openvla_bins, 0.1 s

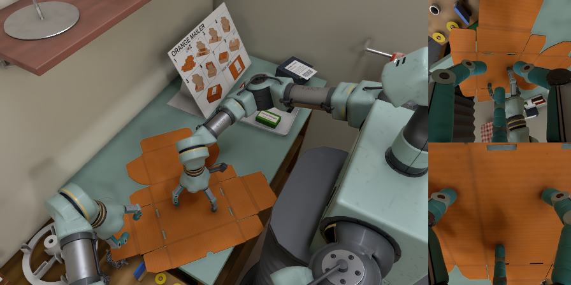R -55 173 1050, 1 65 76, -18 75 -63, 123, tips 0 -71 147, 61 35 147, -58 34 148. L -228 208 838, 19 35 92, -86 -38 33, 42, tips 0 30 146, 25 -14 146, -25 -14 146. Base. Camera 933, -1 -64 -76

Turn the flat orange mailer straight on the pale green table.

128 127 127 128 128 128 217 128 128 128 128 129 127 126 129 127 128 128 128 128 128 128 77 128 128 128 128 128 128 128 128 128 128 128 128
